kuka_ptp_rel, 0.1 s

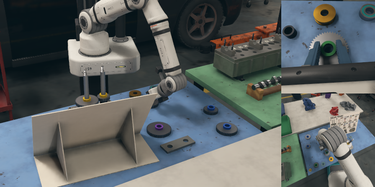R joints -31 56 97 3 74 2, 386 213 31, -66 -34 -67, -46 89 0, 32. Torso joints 493. Base. Camera 1887 -135 902, -86 18 -48, 19 98 2

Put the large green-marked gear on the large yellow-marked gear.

PTP_REL {A1 0.02, A2 -0.41, A3 0.05, A4 -0.02, A5 0.36, A6 0.01}
GRIP(16.6)
